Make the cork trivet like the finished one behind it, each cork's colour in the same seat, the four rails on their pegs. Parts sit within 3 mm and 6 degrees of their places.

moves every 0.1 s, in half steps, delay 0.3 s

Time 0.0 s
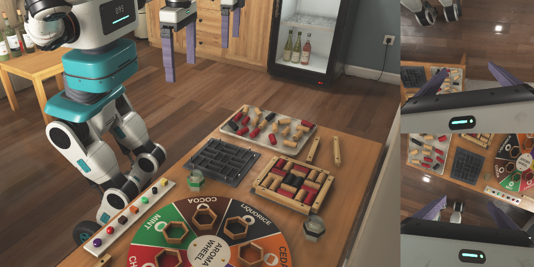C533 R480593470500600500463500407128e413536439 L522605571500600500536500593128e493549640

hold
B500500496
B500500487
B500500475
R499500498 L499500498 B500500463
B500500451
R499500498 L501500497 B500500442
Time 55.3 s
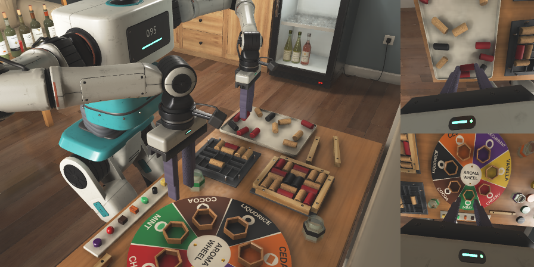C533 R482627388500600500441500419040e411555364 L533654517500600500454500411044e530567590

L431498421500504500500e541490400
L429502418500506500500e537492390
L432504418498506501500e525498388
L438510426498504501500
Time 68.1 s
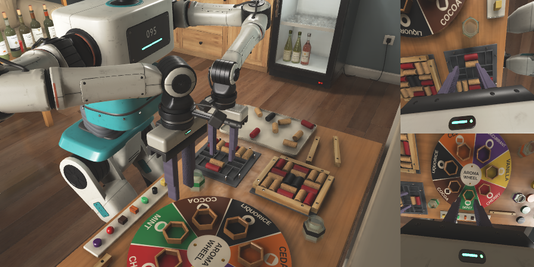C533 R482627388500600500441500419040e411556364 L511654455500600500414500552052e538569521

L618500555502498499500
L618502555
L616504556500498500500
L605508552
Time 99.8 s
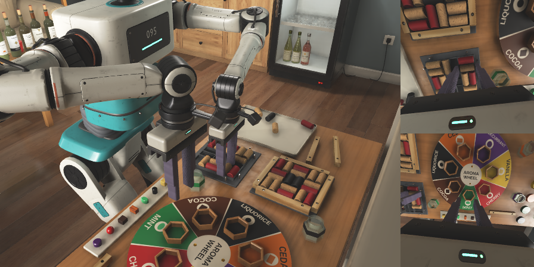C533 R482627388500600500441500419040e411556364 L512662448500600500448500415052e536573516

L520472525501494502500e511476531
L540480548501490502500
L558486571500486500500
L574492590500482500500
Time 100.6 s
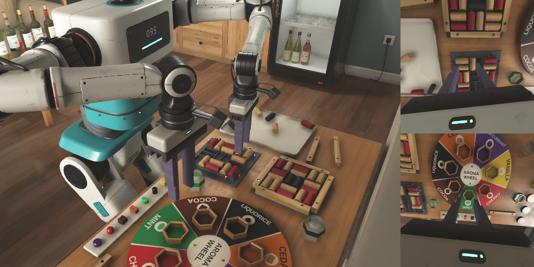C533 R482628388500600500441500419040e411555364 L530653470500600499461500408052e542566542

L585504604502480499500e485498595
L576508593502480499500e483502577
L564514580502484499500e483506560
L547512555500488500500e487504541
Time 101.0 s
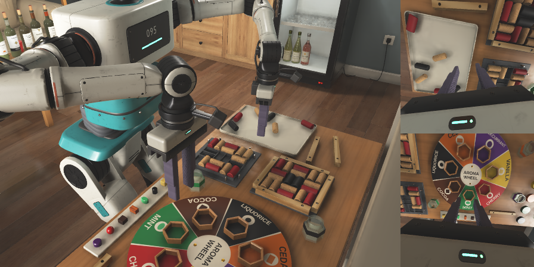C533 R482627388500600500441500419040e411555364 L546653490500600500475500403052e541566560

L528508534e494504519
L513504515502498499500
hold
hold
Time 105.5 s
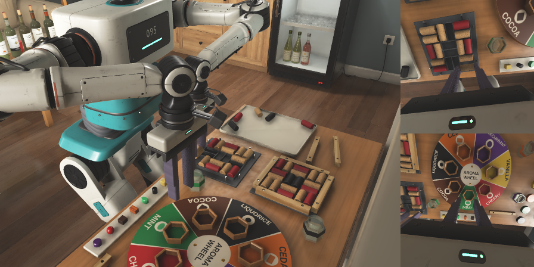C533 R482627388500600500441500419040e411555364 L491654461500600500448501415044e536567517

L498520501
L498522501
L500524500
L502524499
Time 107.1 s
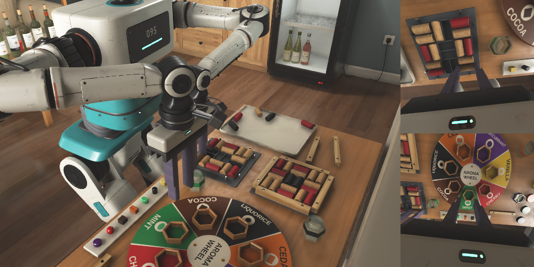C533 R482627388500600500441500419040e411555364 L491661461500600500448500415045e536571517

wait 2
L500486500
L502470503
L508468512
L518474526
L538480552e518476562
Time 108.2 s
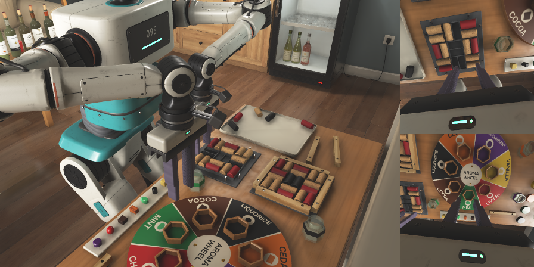C533 R482628388500600500441500419040e411556364 L495654467500600500448500415052e539566526

L570502620e483494657
L565504620501498502500e464502653
L561506618
L554510608
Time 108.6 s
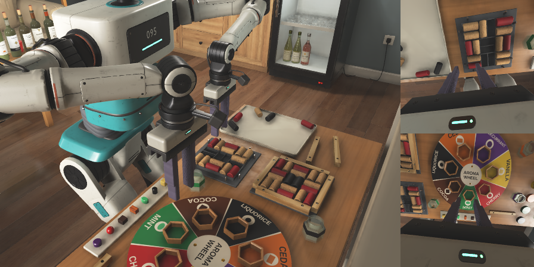C533 R483627388500600500441500419040e411555364 L512653494500600499449500414052e540564565

L545512595503500498500
L533512570
L519510543
L509506520
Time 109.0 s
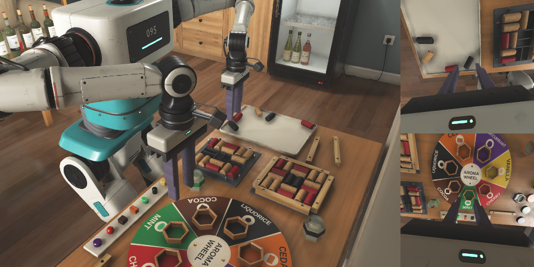C533 R482628388500600500441500419040e411555364 L524654516499600499449498414052e531566588

hold
hold
hold
L499514498500496500500
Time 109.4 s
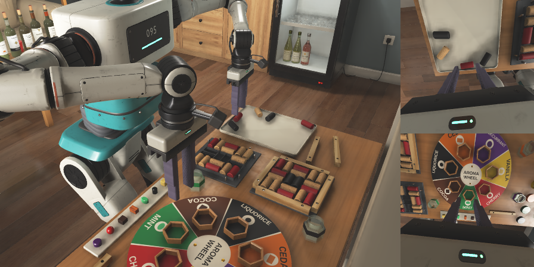C533 R482627388500600500441500419040e411555364 L528656526500600500449500414052e523568599

L499526498500492500500
L501528497
L500522500
hold
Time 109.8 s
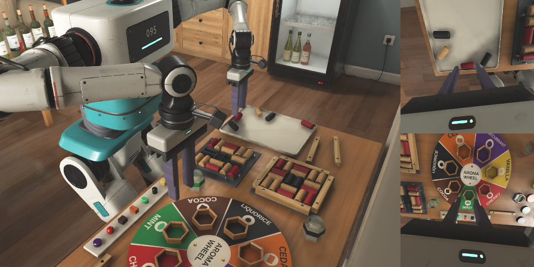C533 R482627388500600500441500419040e411555364 L528657526500600500451500413052e524569598

L500502500
hold
L500500500500500500485
hold
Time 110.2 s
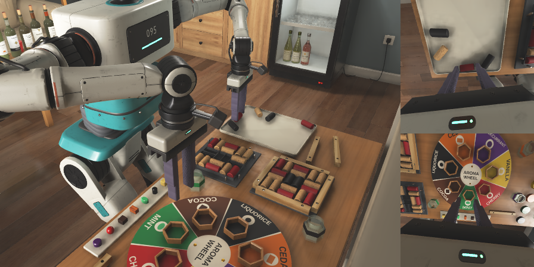C533 R482627388500600500441500419040e411555364 L528662526500600500452500412052e525570597

hold
hold
hold
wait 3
L500482500
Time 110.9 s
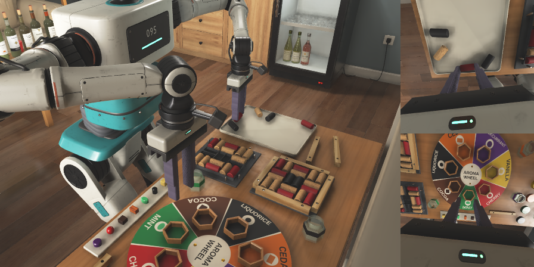C533 R482627388500600500441500419040e411555364 L528662526500600500453500412044e525570597

L501464497e496482505
L495462489500508500500
L487470477500520500500
L477478455500540500500
L469484434500558500500
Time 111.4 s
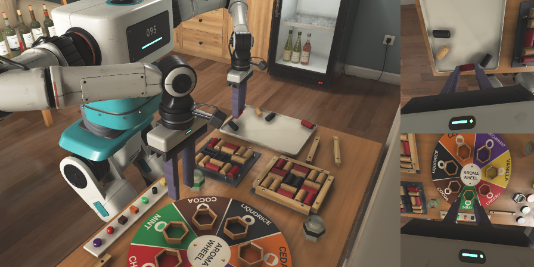C533 R482627388500600500441500419040e411555364 L528657526500600500452500412044e524569598

L461492418500572500500e554478405
L454496408498580501500
L452498405498582501500
L451500403498584501500
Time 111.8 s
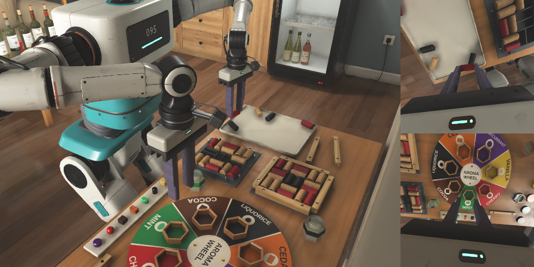C533 R482628388500600500441500419040e411555364 L522652514501600500425501434044e531565588

L451502403498584501500e522496376
L452504405498582501500e510496380
L456510414498574501500
L464512426498564501500
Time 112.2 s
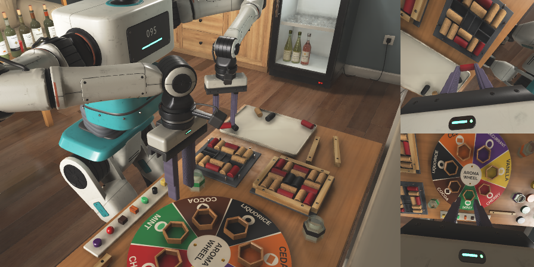C533 R482627388500600500441500419040e411555364 L512652493500600500400500493044e540562562

L475510449498546501500
L484508470498528501500
L493504486
L499502496499502498500
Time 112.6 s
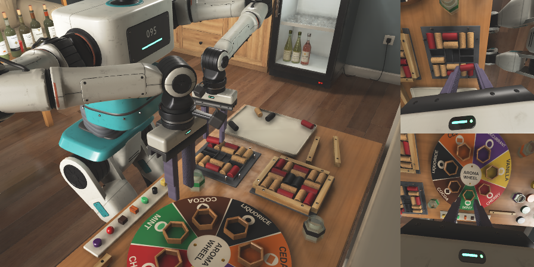C533 R482628388500600500441500419040e411555364 L503654475500600501410500545044e541563537

hold
L501500502500500500500
hold
hold
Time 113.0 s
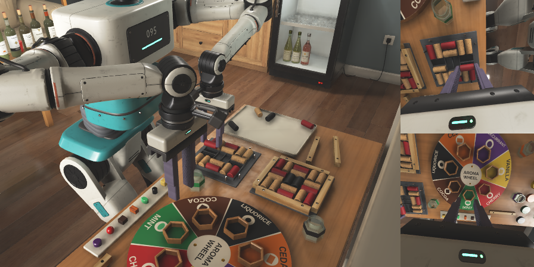C533 R482627388500600500441500419040e411555364 L501655472500600500414500552044e540564533

L500512500
L498522501
L498524501
L500522500
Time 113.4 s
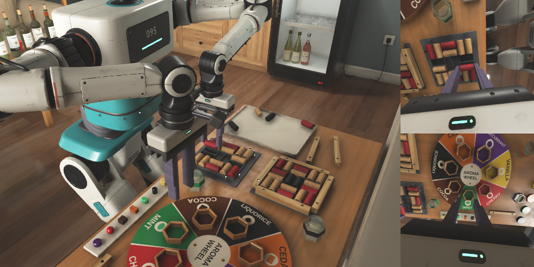C533 R482627388500600500441500419040e411555364 L501656473500600500414500552044e541565533

L500524500
L500524500
L500524500
L500524500
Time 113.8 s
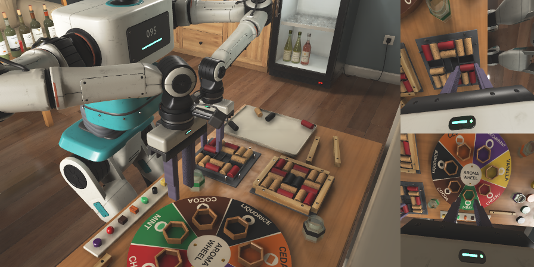C533 R482627388500600500441500419040e411555364 L501660473500600500414500552044e541567532

L500524500
hold
hold
L501512502
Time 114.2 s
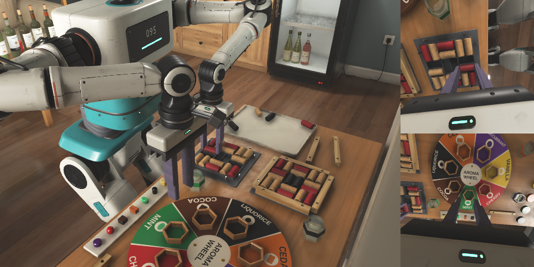C533 R482627388500600500441500419040e411555364 L501662473500600500415500552044e541568532

L501504502501500502510
L500502500501500502508
L500500500500500500500
hold
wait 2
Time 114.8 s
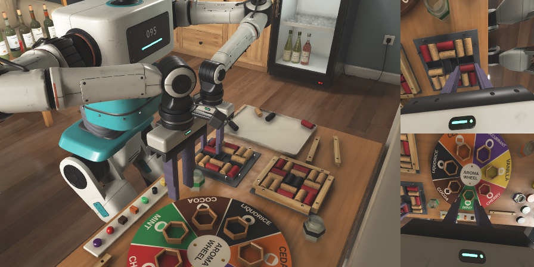C533 R482628388500600500441500419040e411556364 L501662473500600500415500552044e541569531

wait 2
L500484500
L501468502
L507466510500504500500e500472514
L517472522500510500500
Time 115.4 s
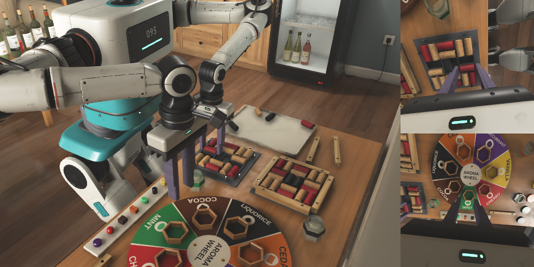C533 R482627388500600500441500419040e411555364 L501662473500600500415500552052e541568531

L535480544500516500500
L548486564500524500500
L561492579500532500500
L568496589503536501500
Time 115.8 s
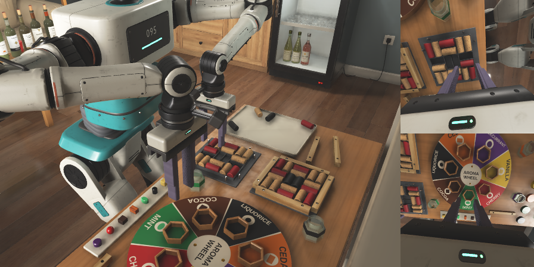C533 R482627388500600500441500419040e411555364 L503655475500600500417500555052e541563536

L571500594503538501500
L571500594500538500500e469498618
L570500592502538499500
L570500592502540499500
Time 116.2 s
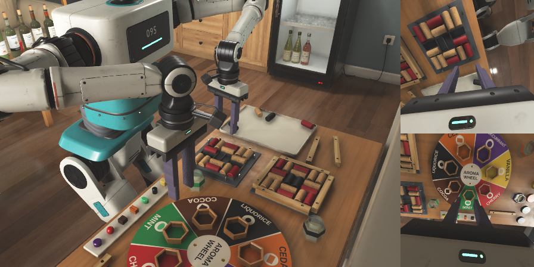C533 R482627388500600500441500419040e411555364 L516653492500600500431500572052e541562559

L571504594502538499500
L570506592502538499500
L564508583502534499500
L554512572502530499500
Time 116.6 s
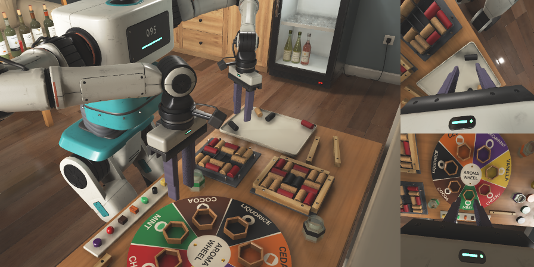C533 R482627388500600500441500419040e411555364 L532653512500600500455500589052e532563585

L539512551502522499500
L523510530502512499500
L511504512502506499500
hold
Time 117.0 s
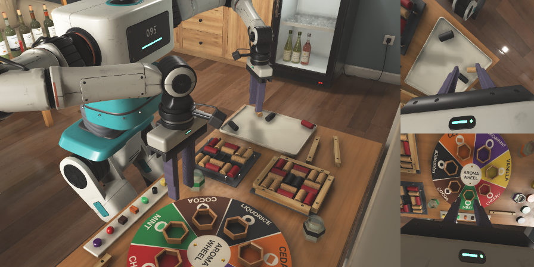C533 R482627388500600500441500419040e411555364 L546655531500600499479501598052e522567600

hold
hold
L500500500
L500508500
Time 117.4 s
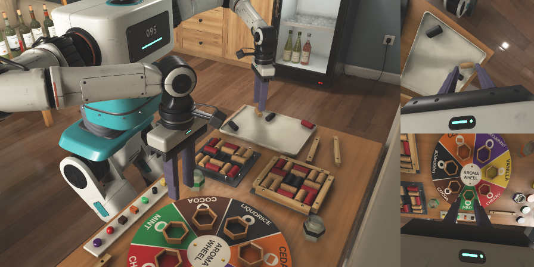C533 R482627388500600500441500419040e411555364 L549656535500600500485500599052e521568602

L500522500
L500528500e505498494
L500524500
L500516500
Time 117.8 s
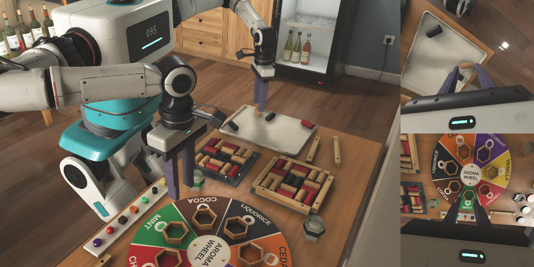C533 R482627388500600500441500419040e411555364 L549657535500600500485500599052e521568601

hold
hold
hold
L500500500500500500485
